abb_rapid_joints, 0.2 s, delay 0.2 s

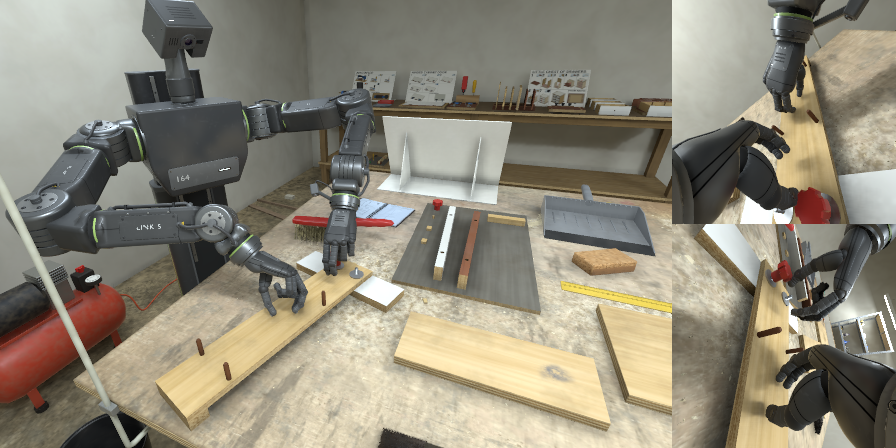R joints 75 31 -84 92 53 -49 -4, 615 -45 45, 42 -18 -89, 42 91 1, 28, tips 12 19 104, 20 59 105, 6 60 105, -8 34 56, -18 33 50. L joints 102 38 -115 91 100 -35 -1, 581 103 68, -1 0 -100, -64 77 0, 42, tips 6 -15 104, 20 -69 106, 6 -69 106, -9 -34 56, -18 -33 50. Torso joints 599. Base. Camera 1089 -268 476, -72 53 -45, 61 79 -3
T_ROB_R: MoveAbsJ [75.3,31.1,-84.1,91.8,52.8,-48.9,-4.3], vmax, fine, tool0;
T_ROB_R: g_MoveTo 28.1;
T_ROB_R: Set_thumb [12.3,18.8,104.3];
T_ROB_R: Set_index [20.1,59.3,104.6];
T_ROB_R: Set_middle [5.6,59.7,105.1];
T_ROB_R: Set_ring [-8.1,33.9,55.7];
T_ROB_R: Set_little [-17.9,32.8,50.3];
T_ROB_L: MoveAbsJ [102.2,38.1,-115.4,91.3,100.3,-35.3,-0.9], vmax, fine, tool0;
T_ROB_L: g_MoveTo 41.8;
T_ROB_L: Set_thumb [6.3,-14.6,104.0];
T_ROB_L: Set_index [20.0,-68.7,105.7];
T_ROB_L: Set_middle [5.8,-69.2,105.5];
T_ROB_L: Set_ring [-8.6,-33.9,55.7];
T_ROB_L: Set_little [-17.6,-33.2,50.2];
Set_torso [598.5];
Set_base [0.0,0.0,0.0];

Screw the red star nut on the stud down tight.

T_ROB_R: MoveAbsJ [74.9,30.4,-84.6,90.8,52.7,-48.8,-4.6], vmax, fine, tool0;
T_ROB_R: g_MoveTo 34.9;
T_ROB_R: Set_thumb [12.5,18.6,104.3];
T_ROB_R: Set_index [23.9,72.5,105.6];
T_ROB_R: Set_ring [-8.1,33.8,55.3];
T_ROB_R: Set_little [-17.5,32.9,50.0];
T_ROB_L: MoveAbsJ [104.9,40.4,-118.8,98.0,96.1,-33.2,5.3], vmax, fine, tool0;
T_ROB_L: g_MoveTo 44.6;
T_ROB_L: Set_thumb [16.8,-11.5,104.6];
T_ROB_L: Set_index [19.9,-68.9,105.8];
T_ROB_L: Set_middle [5.8,-69.3,105.5];
T_ROB_L: Set_ring [-8.7,-33.9,55.2];
T_ROB_L: Set_little [-17.3,-33.2,50.3];
Set_base [0.0,-0.1,0.0];
